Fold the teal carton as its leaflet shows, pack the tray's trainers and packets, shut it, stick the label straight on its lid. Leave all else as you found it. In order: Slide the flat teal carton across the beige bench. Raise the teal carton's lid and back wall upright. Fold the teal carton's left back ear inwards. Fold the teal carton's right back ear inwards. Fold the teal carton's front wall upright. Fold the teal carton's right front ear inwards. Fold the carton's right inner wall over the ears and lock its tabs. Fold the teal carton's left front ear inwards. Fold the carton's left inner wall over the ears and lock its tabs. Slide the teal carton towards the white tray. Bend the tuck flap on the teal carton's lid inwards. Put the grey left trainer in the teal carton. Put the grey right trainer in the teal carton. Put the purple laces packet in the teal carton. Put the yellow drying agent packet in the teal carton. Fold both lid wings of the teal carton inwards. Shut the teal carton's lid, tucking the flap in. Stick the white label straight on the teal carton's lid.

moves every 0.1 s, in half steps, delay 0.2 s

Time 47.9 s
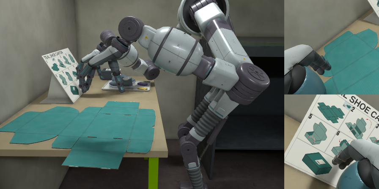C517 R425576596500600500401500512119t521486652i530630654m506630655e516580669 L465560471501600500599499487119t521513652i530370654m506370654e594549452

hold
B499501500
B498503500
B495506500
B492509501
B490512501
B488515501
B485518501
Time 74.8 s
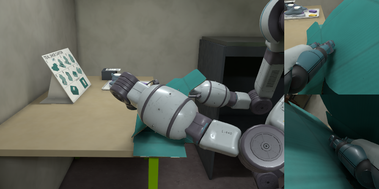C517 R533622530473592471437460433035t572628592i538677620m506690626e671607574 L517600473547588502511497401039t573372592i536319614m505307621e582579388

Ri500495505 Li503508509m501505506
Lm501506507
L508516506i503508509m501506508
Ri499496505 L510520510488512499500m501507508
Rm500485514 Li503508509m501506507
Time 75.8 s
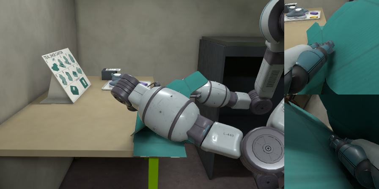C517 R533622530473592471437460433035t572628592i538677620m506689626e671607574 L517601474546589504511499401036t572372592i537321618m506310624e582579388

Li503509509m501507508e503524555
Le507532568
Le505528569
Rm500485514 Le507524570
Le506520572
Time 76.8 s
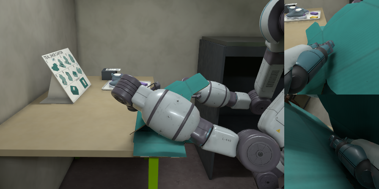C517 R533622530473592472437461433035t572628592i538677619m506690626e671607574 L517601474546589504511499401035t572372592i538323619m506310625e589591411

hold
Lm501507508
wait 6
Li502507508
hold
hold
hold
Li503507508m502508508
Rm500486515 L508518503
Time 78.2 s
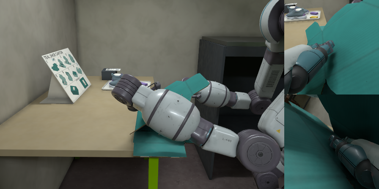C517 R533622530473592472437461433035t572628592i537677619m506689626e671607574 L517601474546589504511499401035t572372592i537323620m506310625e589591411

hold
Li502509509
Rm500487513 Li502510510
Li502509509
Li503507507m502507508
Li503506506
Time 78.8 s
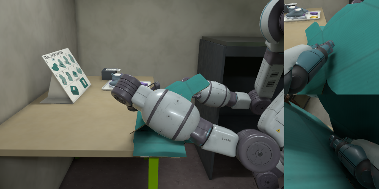C517 R533622530472592472437460433035t572628592i538677619m506690626e671607574 L517601474546589504511499401034t572372592i538323621m506311626e589591411

Rm500487512 Li503506505
hold
Rm500486513
Ri500497505 Li502507507
Rm500486514 Li502508508m501508509
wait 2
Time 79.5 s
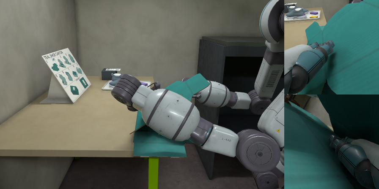C517 R533622530473592472437461433035t572628592i538678620m506690625e671607574 L517601474546589504511498401035t572372592i538323619m506310625e589591411

Li502508509
Ri500498503
Ri500497504 Li502507508
Ri500498502 Li502506507
hold
Ri500497503 L508516503488510496500m501508508
L502506504495508496500i502505506e487488488
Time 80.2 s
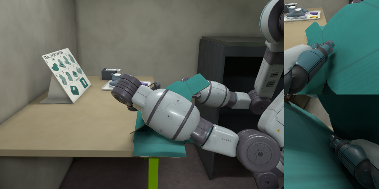C517 R533622530473592471437460433035t572628592i538677621m506689626e671607574 L517601474546589504511499401035t572372592i538323620m506310626e589591411

Ri500499501 L494492505502504497500e482482474
Ri500499500 L479486504506502492500i502505505e469470472
Rm500487513 L466484505507500488500m502504504e458462476
R502520501i499499500 L452486504510498487500i501503502m501499499e453458482
Ri500499499 L446494505511496488500i499501500m499494494e455458483
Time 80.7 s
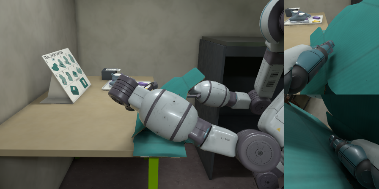C517 R533622530473592471437460433035t572628592i538677621m506689626e671607574 L513597476550586510513504401028t572372592i539328626m507318633e584587406

Ri500500498 L444502505510494493500i499495494m499493493e459460484
Ri500501497m500487512 L444512501508494496500i499494493e464462488
Ri500502495 L446516499508494499500t499499500i499495494e471470498
Ri500503494 L446516495509494502500t501500500
Ri500503493 L451508475511492508500
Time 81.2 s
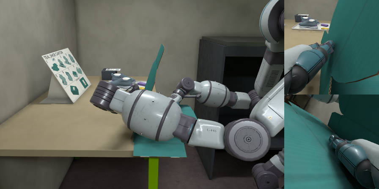C517 R533622530473592471437460433036t572628592i538678619m507690625e671606574 L500598476555581520518511402034t572372592i538324620m507311626e574577403

Ri500501498 L456496449514490515500i500499500
Ri500498504m499486515 L461486418515490524500
Ri500497505 L466482402515490526500
Ri500497504m499485515 L471490393508494526500
Ri500499502m499485515 L475500394500500523500
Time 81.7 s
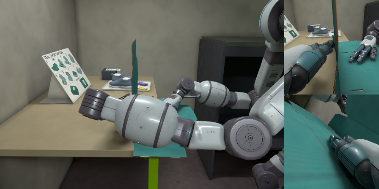C517 R533622530473592472437461433036t572628592i538679617m507691624e671607574 L488596462541585533522526406035t573372592i538322619m507310626e575575396

Ri500499502m499485515 L477510395492504521500
L477518398486508519500
Ri500498502m498485515 L480526410483510520500
Ri500498502 L482534431480512520500
Ri500498503 L486552469478514519500
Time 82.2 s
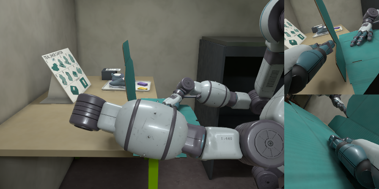C517 R533622530472592472437461433036t572628592i538678618m507690625e671607574 L482599435525593526514524404035t573372592i538322619m507310626e576571383

Rm499484515 L491564498477514518500
L514554508483508512500
Ri500499501 L536530499490502507500
Ri499500500 L554512488496496505500
L564504485499494502500
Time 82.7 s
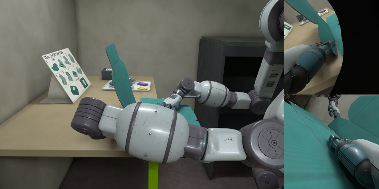C517 R533622530472592471437460433036t572628592i538678619m507690625e671607574 L483611430514599510503509400035t573372592i538323619m507310626e580572380

Ri500499501 L569500492501492498500
L568496503501492498500
L566496512501490498500i500500499
Ri500498502 L566496519501488498500i501500499
Ri500497503 L564498525501486498500i502500500
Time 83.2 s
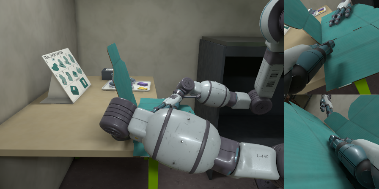C517 R533622530472592472437460433036t572628592i537678618m506690625e671607574 L501610430512599510511509401035t573372592i536323619m507310626e597581370

L560498533501486498500
Rm499484515 L555496539500486497500
L551496541498486496500
L549494545498488496500i502500500
Rm499485515 L546496545498490496500
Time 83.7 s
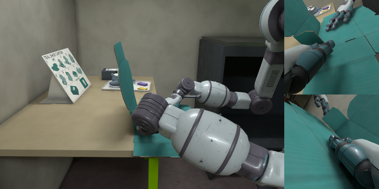C517 R533622530472592472437460433035t572628592i537677619m506689626e671607574 L516609438512599511524508403035t573372592i537323620m507310626e611587367

L534498548498492499500
Ri500497503 L518504549498494503500i499500500
L501512548496496509500
L487518548494498515500
Ri500497504 L477518540493500520500m500500499
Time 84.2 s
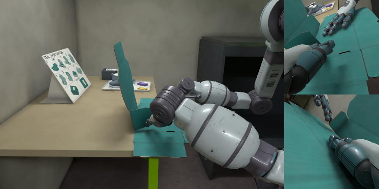C517 R533622530472592472437460433035t572628592i537677619m506690626e671607574 L524608449510599510531506405035t573372592i538323620m506311626e616590368

L473516532493502520500
L472514524494502518500
L473512520495500516500
L479508514498500513500m500499499
L487504508498500509500
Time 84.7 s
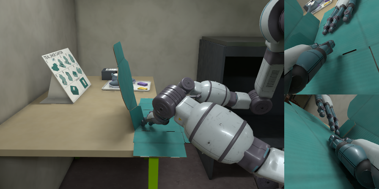C517 R533622530472592472437460433035t572628592i537677619m506690626e671607574 L517612458493600504531505405035t573372592i538323620m506311626e615593374

hold
Lm499500501
L499502502
Ri501497504 L502502501m499500500
L521500498500500497500
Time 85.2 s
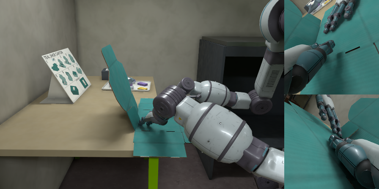C517 R533622530472592472437460433035t572628592i537677619m506690626e671607574 L515613459489599503530506405035t573372592i538323620m507310626e615593374

L544498495502500494500
Ri500498502 L562496494502500491500
L570492493502500491500
Rm498484515 L575490494502500491500e548506479
Ri500497503 L569484495
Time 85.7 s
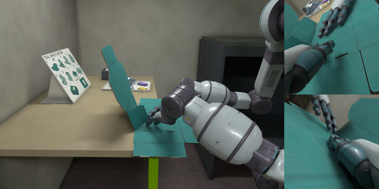C517 R533622530472592471437460433035t572628592i538678619m507690626e671607574 L527611458494600504530506405035t573372592i538323620m506311626e622594370

L544456495498506499500
Ri500496503 L515422494495512504500
L495400494491516508500t499500500
L487394498492518511500e426466492
Rm499485514 L478396506493518512500e418468506
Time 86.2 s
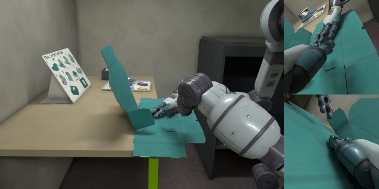C517 R533622530472592472437460433035t572628592i537677619m506689626e671607574 L537597456492600502524504403035t573372592i538323620m506310626e622590364

Ri500498503 L468406519493516512500e413470519
L448424539496514512500
L434440558496514512500
Ri500496505 L427448567498514513500
Ri500496504 L430452563499512514500
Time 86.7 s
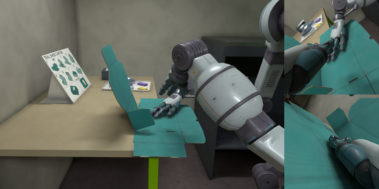C517 R533622530472592472437460433035t572628592i537677619m506689626e671607574 L529576461481598499510501401035t572372592i538323620m506310626e604584367

L454470541
hold
Ri500496505
Ri500497504
Ri500496505
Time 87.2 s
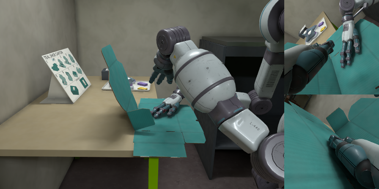C517 R533622530472592472437460433035t572628592i538677619m506689626e671607574 L517567471474597499504500400035t572372592i538323620m506310625e588579378

Ri500497504
Rm499486515 L496504502
hold
L496504502
Ri500497503m499487513
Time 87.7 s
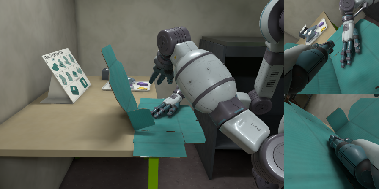C517 R533622530472592471437460433035t572628592i538677620m506690626e671607574 L517568471474597500504501400035t572372592i538323620m506310625e588579378

Rm499486514
hold
Rm499487513 Lt503501501i500501502m500500501
Lt520519511i498511511m500507507
Lt527552533i495523521m500520517
Rm499487512 Lt505587552i494534526m500537523
Lt455608552i495532521m500546520
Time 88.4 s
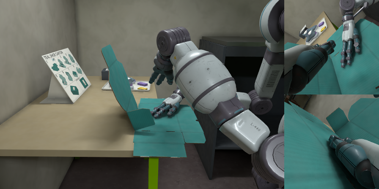C517 R533622530472592472437460433035t572628592i538677619m506690626e671607574 L517568471474597500504501400037t578376595i537325623m506312628e588579378

Rm499486513 Lt426591530i497521512m500531511
Rm499485514 Lt444550509i498514506m500519505
Ri500496504 Lt475526497m500510501
Lt488511496
L493512502500502497500t492500499i500502501m500506500
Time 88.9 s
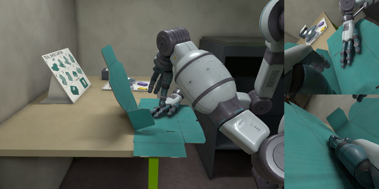C517 R533622530472592472437460433035t572628592i538677619m506690625e671607574 L517568471474597500504501400117t531505655i530369653m506365655e588579378

L482536507500506487500t494492500i500505500m500507500
L473556510500508480500t498489501i500508500m500510500e494506525
L470562510500508480500t499489500i500509500m500511500e491508528
L476558509500506483500t500489500i500509500m500511500
Ri500497504 L482548507500504487500t500489500i500510500m500510500
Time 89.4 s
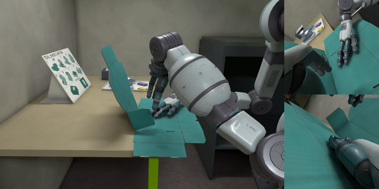C517 R533622530473592472437461433035t572628592i538677619m506689626e671607574 L514576473483599500500500400103t522502653i529379654m506378654e587580382

Ri500496505 L488536503500502490500t500489500i500511500m500510500
Rm499485515 L493532502500502493500t500489500i500511500m500511500
L496530502499500494500t500489500i501511500m500511500
L497528500498500496500t500490500i501511500m500511500
L497526500500500497500t500491500i500510500m499511500
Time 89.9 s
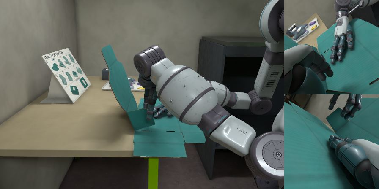C517 R533622530472592472437460433035t572628592i538677619m506690626e671607574 L511586474493600501496501400069t521485653i529396655m506395654e586581385

Ri500497504 L497526500501500496500t500492500i500510500m499511500
L496526502501500496500t500492500i500511500m500511500
L496526502498500496500t500492500i500511500m500511500
Ri500496504m498485514 L497526500498500496500t500491500i500511500m500511500
L497526500501500496500t500491500i500510500m500510500
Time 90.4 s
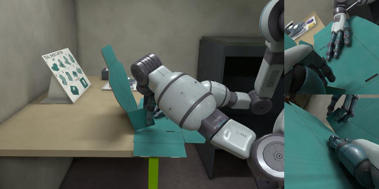C517 R533622530472592471437460433035t572628592i538677620m506690626e671607574 L511593474497600501497501400038t521472653i530413655m506413655e588582385

L497522500t500491500i500505500m500505500
Ri500497503m499486514 Lt500497500i500504500m500504500
L497504500498500499500t500497500
Lt500496499i500505499m500503499
Lt500499500i500501500m500501500
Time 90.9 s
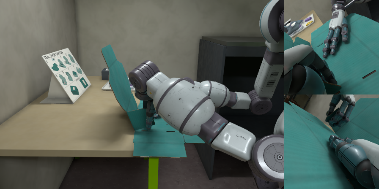C517 R533622530472592471437460433035t572628592i538677620m506689626e671607574 L511597474499600501497501400017t522461653i530423655m506423655e588583386

L500502500t500497500i500504500m500504500
Lt500497500i500504500m500504500
Lt500496500i500505500m500505500
Lt500496500i500505500m500505500
Lt500496500i500505500m500505500
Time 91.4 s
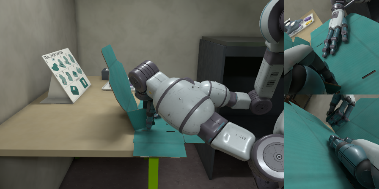C517 R533622530472592472437460433035t572628592i538677619m506690626e671607574 L511597474500600500497500400007t522457653i530430654m506429654e588583386

Lt500499500m500501500
Lt501486495i499508496m501505497
L497502500t503472489i499516492m501509495
Lt504465483i499521489m501513493
hold
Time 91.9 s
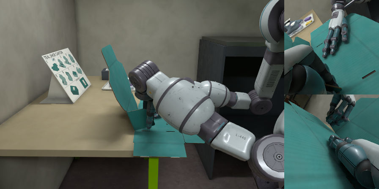C517 R533622530472592472437460433035t572628592i538677619m506690626e671607574 L511597474500600500496500400000t522453653i529435654m506432655e588583386

Lt505466484i499522489m501514493
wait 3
Ri500496504m499485515
hold
L500500500
Ri500496505
hold
hold
L504504508498488509500
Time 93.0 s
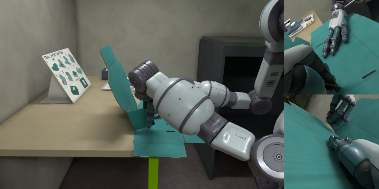C517 R533622530472592471437460433035t572628592i538677619m506690626e671607574 L511597474500600500496500400000t522451652i530436654m507432654e588583386

Rm499485514 L507510518497478520500
L510512523498472526500
L508512526498472526500
Ri500497504 L506514525496472525500
L504512525495470524500
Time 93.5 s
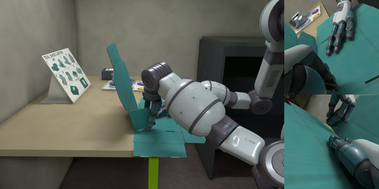C517 R533622530472592471437460433035t572628592i538677620m506689626e671607574 L512599478484599497514500401000t522451652i530436654m507433654e596588384

Ri500497503 L500510523494468521500e538530523
Ri500496504 L497510520494468521500e532530531
L497510520493470520500e529528534
Ri500497503 L497510520491470518500
Rm499486514 L496508519492474517500
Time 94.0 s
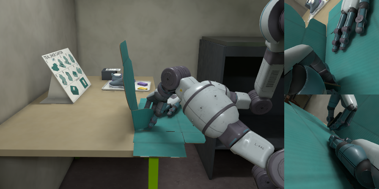C517 R533622530472592471437460433035t572628592i537677620m506689626e671607574 L512602483469594486541499409000t522452652i530435654m507433655e605596391

L498514516494480515500i498521490
L498516509496488509500
L498524506
L499532504
L500538503
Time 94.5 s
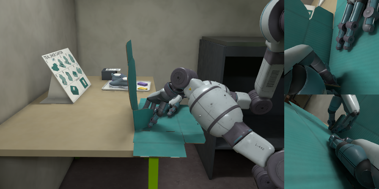C517 R533622530472592472437461433035t572628592i537677619m506689626e671607574 L511602485463590477555501417000t523453653i531437653m507433655e608599397

L500540503
Rm500486514
L500538503497502498500
Rm501486514
R500516503
R506496509508498489500i501497504m501485514
R508476519508496489500
